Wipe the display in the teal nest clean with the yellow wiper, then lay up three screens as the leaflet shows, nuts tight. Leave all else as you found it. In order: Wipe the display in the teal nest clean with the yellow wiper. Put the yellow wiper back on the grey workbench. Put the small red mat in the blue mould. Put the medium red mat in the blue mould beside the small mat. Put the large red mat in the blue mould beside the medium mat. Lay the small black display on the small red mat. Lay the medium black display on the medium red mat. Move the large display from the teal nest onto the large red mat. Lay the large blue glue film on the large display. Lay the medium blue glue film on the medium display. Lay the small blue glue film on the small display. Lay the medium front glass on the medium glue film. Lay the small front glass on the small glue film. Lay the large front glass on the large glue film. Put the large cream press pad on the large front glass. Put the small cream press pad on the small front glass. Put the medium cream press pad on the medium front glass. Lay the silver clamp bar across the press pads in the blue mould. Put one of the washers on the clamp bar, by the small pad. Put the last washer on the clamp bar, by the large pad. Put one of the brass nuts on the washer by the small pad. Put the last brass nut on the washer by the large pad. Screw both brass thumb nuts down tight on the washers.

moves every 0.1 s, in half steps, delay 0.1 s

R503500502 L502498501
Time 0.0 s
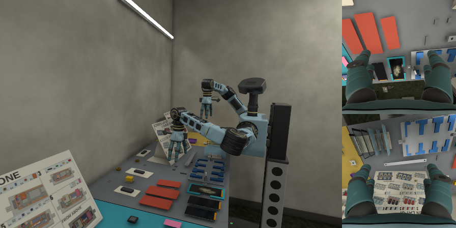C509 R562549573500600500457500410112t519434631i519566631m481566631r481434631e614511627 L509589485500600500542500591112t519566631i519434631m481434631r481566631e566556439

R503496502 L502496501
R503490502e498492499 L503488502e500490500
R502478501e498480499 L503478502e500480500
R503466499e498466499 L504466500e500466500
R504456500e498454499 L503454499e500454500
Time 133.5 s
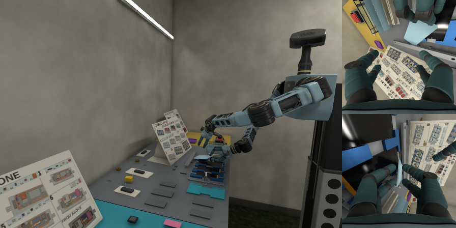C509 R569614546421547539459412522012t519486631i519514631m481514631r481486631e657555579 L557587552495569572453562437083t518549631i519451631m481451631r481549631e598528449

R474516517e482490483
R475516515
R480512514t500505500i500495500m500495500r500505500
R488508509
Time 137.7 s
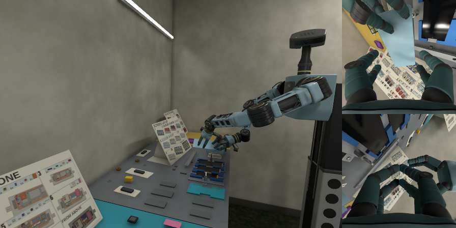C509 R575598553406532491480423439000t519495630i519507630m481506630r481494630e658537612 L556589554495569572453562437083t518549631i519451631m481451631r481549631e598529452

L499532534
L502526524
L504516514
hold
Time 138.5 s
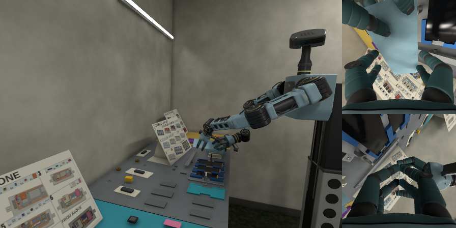C509 R575598553406532491480423439000t519495630i519506630m481506630r481494630e658537612 L556595560495570571453561437083t518549631i519451631m481451631r481549631e599532459

hold
Lt500494500i500505500m500504500r500496500
Lt500499500i500505500m500505500r500496500
Lr500496500
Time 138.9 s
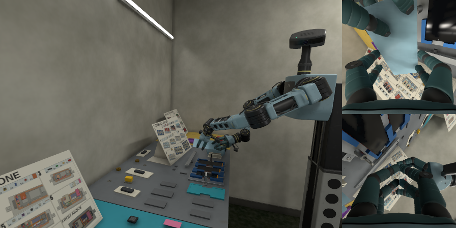C509 R575598553406532491480423439000t519495630i519506630m481506630r481494630e658537612 L556595560495570571453561437072t518545631i519456631m481457631r481543631e599532459

Lt500498500i500501500m500501500r500499500
hold
Lr500501500
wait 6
L501498498
hold
hold
hold
Rt500503499i500494497m500495498r500505498 Li500502500
Rt500501500i500501500m500499500r500499500
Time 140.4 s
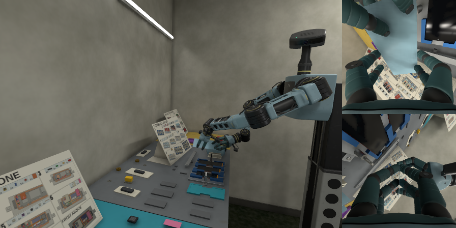C509 R575598553406532491480423439000t519494630i519507630m481506630r481494630e658537612 L555595560495570571453561437072t518544631i519455631m481456631r481544631e599532459

Rt500498500i500502500m500502500r500498500
Rt500496500i500504500m500504500r500496500
Rt500493500i500505500m500506500r500495500
Rm500506500r500495500
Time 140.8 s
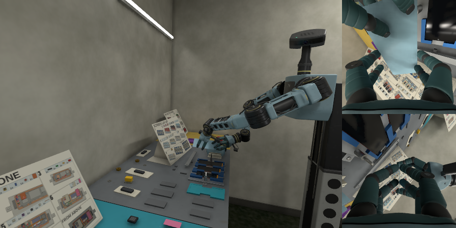C509 R575598553406532491480423439005t519490631i519511631m481510631r481490630e658537612 L555595560495570571453561437072t518544631i519456631m481456631r481544631e599532459

Rm500504500
hold
R509496501r500499500
R521492501
R540486503r500499501
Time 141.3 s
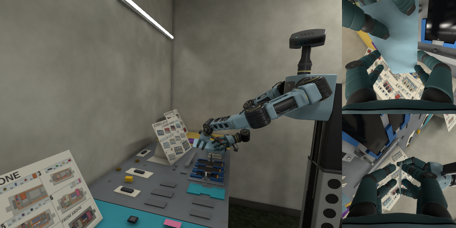C509 R575598553406532491480423439011t519487631i519513631m481514631r481487630e659537613 L555595560495570571453561437072t518543631i519456631m481456631r481544631e599532459

R560480505
R568478515505498496500e530478536
R564478529514496488500 Lt500498500i500503500m500501500r500499500
R552482549526492476500 L505500496497498501500
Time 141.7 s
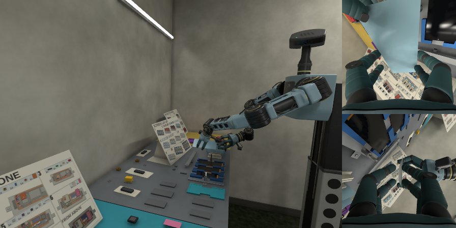C509 R584595554406534491479424438011t519487631i519513631m481514631r481486631e663534618 L555594560495570571453561437071t518543631i519456631m481456631r481544631e599532460

R539488567535488465500 L507502492492498502500t500498500
R530492578544486456500 L513506487480500507500t500498500r500499500
R526494585547484451500e503406541 L521512480466500510500i500502500m500501500e481460509
R524494589549484448500 L527518470452500514500t500500501i500501500m500502500r500498500e476444516
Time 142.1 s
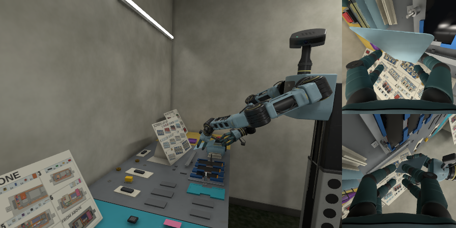C509 R591594567417555495469447421011t519486631i519513631m481514631r481486631e667522626 L557596558492576565452554431066t518541631i519459631m481457631r481543631e598529459

R525494591549484448500e499412525 L533522464442500515500t500501500e480444530
R522494578543488455500e504438516 L528520465447498515500m500501500
R514496548527492470500e502466508 L517514475463498511500
hold
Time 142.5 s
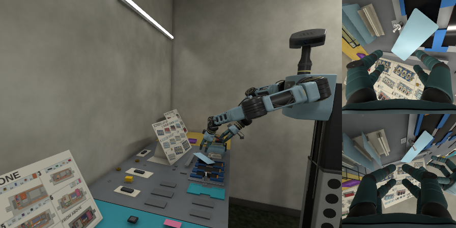C509 R595594579431572504466473410011t519486631i519513631m481514631r481486631e668511630 L561599553486589544449532420066t518542631i519459631m481458631r481542631e595521463

hold
R500498500
hold
L504498498
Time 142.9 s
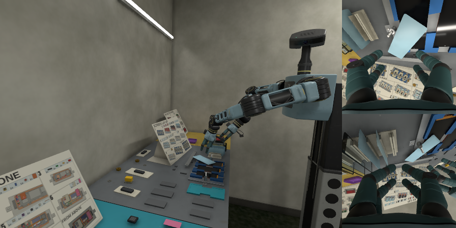C509 R595594581435575506466477409011t519486631i519513631m481514631r481486631e667510630 L561600552485591539449527418067t518542631i519459631m481458631r481541631e595521464

hold
hold
hold
hold
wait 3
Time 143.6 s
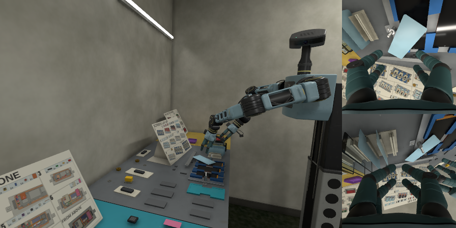C509 R595594581435575506466477409011t519486631i519513631m481514631r481486631e667510630 L561600552485591539449527418067t518542631i519459631m481458631r481541631e595521464

hold
B504499500
B514495500
B526491500
B532489500
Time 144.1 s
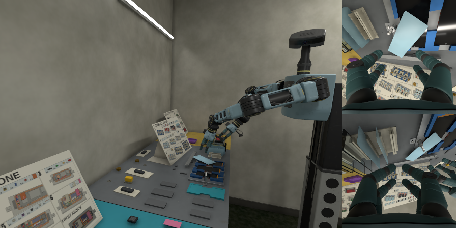C509 R589593585434575506466478409011t519486631i519513631m481514631r481486631e662510633 L556599556485591540449527418067t518542631i519459631m481458631r481541631e590521468

B530490500
B522493500
hold
hold
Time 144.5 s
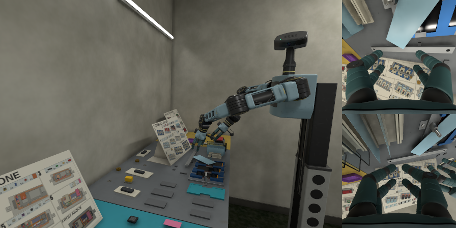C509 R582594591435576505466477409011t519486631i519513631m481514631r481486631e655510639 L548600562485591539449527418067t518542631i519459631m481458631r481541631e582520473

hold
hold
hold
hold
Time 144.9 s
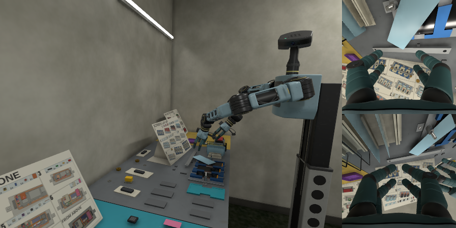C509 R583594590435575506466478409011t519486631i519513631m481514631r481486631e655510639 L549600561485591539449527418067t518542631i519459631m481458631r481541631e583521473

hold
hold
hold
hold
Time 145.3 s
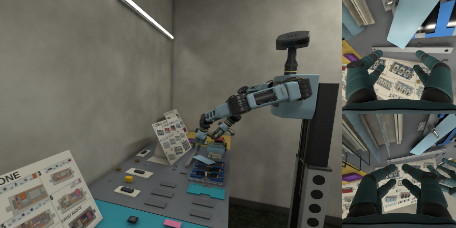C509 R583593590435575506466477409011t519486631i519513631m481514631r481486631e655510639 L549600561485591539449527418067t518542631i519459631m481458631r481541631e582520473

hold
hold
L501506503498504503500t500506500i500494500m500494500r500506500
L503512506496510507500
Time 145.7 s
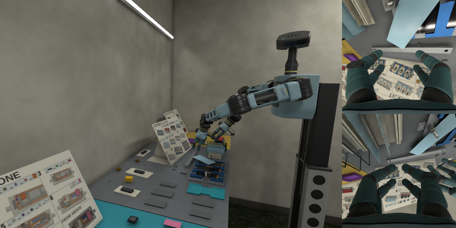C509 R582594590435575506466477409011t519486631i519513631m481514631r481486631e655510639 L549600561485591539448526419072t518545631i519456631m481456631r481544631e582521473

L505528515493522512500
L506542525489532519500i500497500
L507556532488540525500
L508562537486544527500
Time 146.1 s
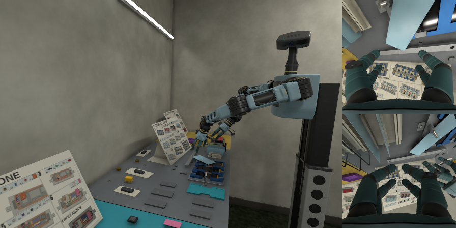C509 R583594590435575506466478409011t519486631i519513631m481514631r481486631e655510639 L549606565483591537435517426078t518547631i519453631m481453631r481547631e585524480

L508558533486542527500
L509550528487536522500
L505536519490526517500
L505524512493518512500
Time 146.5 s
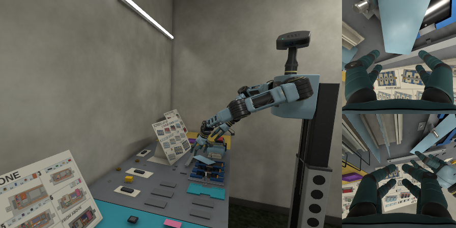C509 R583594590435575506466477409011t519486631i519513631m481514631r481486631e655510639 L550616570479592534419502442079t518547631i519453631m481453631r481547631e590528489

L503512506498510508500
hold
hold
hold
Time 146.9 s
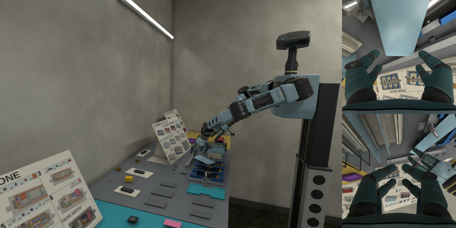C509 R583594590435575506466477409011t519486631i519513631m481514631r481486631e655510639 L550617571478591534417500445079t518547631i519453631m481453631r481547631e591529491

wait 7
L501498494
hold
hold
hold
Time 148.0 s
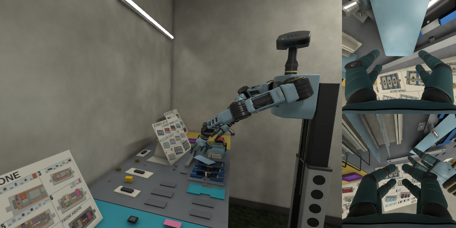C509 R583594590435575506466477409011t519486631i519513631m481514631r481486631e655510639 L550617571477591534417500445079t518547631i519453631m481453631r481547631e591529491

hold
L502504497
L502510497
L502518497
L504524498
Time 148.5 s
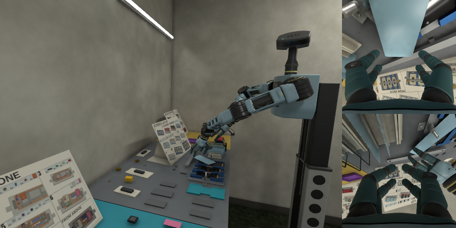C509 R583594590435575506466477409011t519486631i519513631m481514631r481486631e655510639 L550618571478591534417500445079t518547631i519453631m481453631r481547631e592530491

L502524497
L502520497
L502512497
hold
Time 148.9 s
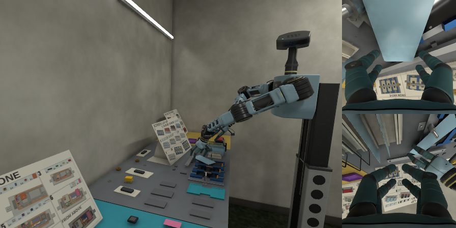C509 R583594590435575506466477409011t519486631i519513631m481514631r481486631e655510639 L550622571478591534417500445079t518547631i519453631m481453631r481547631e594533493

hold
hold
Lt500494500i500505500m500504500r500496500
hold
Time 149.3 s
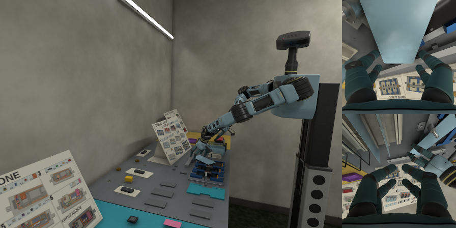C509 R583594590435575506466477409011t519486631i519513631m481514631r481486631e655510639 L550622570478591534417500445074t518544631i519455631m481454631r481546631e594533494

Lt500494500i500505500m500504500r500496500
Li500504500m500505500r500496500
Lt500499500i500502500m500501500r500499500
hold
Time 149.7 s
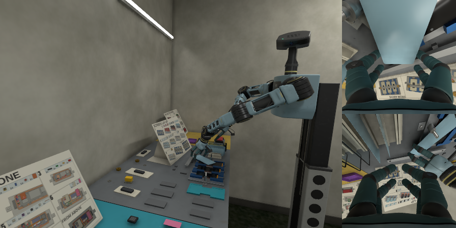C509 R583594590435575506466477409011t519486631i519513631m481514631r481486631e655510639 L550622570477591534417500445069t518542631i519457631m481457631r481542631e594533494

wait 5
L504494498501500503500
L504492498501500505500
L505488496504500509500
L505486496505500512500
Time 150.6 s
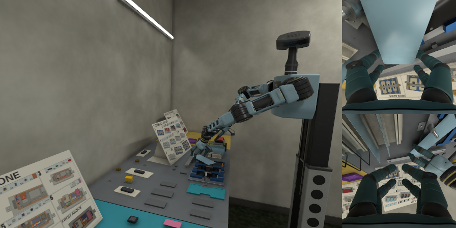C509 R583594590435575506466477409011t519486631i519513631m481514631r481486631e655510639 L550621571474590535417498445069t518542631i519457631m481457631r481542631e593532492

L506484494506500513500e481480482
L506482494505500515500
L509482493505500515500
L509482493505498515500
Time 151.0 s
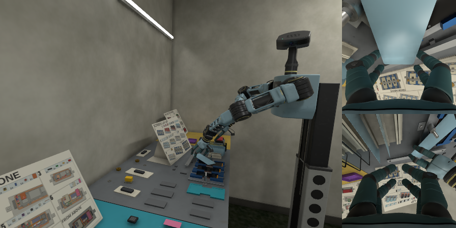C509 R583594590435575506466477409011t519486631i519513631m481514631r481486631e655510639 L550619570468587537417493444069t518542631i519457631m481457631r481542631e590529489

L507484492505496515500
L504484489506494513500
L501488482506486510500
L501492475503478506500
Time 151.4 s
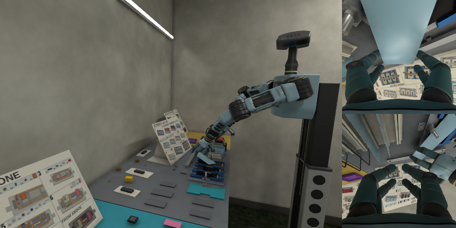C509 R583594590435575506466477409011t519486631i519513631m481514631r481486631e655510639 L551616568459583538421489440069t518542631i519457631m481457631r481543631e588528486

L498496468501472503500
L498496468500468500500
L496498467500468500500
L496500467500468500500
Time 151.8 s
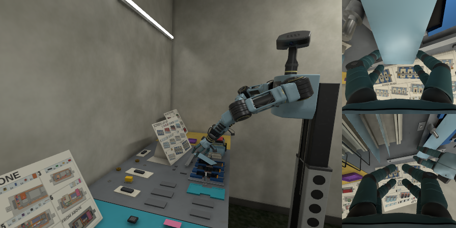C509 R583594590435575506466477409011t519486631i519513631m481514631r481486631e655510639 L550616563453583530432488427069t518542631i519457631m481457631r481543631e588529483

L494500466500468500500
L497500466500468500500
L499498467500468500500
L501498466499468502500
